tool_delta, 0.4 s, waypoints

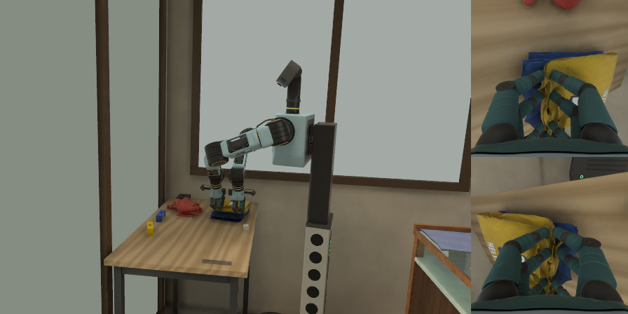R 44 582 1864, 9 93 37, -17 38 -91, 3, tips 18 -8 130, 19 11 130, -19 19 129, -19 -3 129. L -70 581 1893, 9 92 37, 27 -38 89, 5, tips 19 8 130, 19 -13 130, -19 -15 129, -19 6 130. Base. Camera 1450, 1 16 99, 100 -4 0

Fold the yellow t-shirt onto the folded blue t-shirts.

R500506499489499500544t500477500i500519501m500512502r500472501 L500494499510499499542t500523501i500482502m500484502r500526501 B500500500
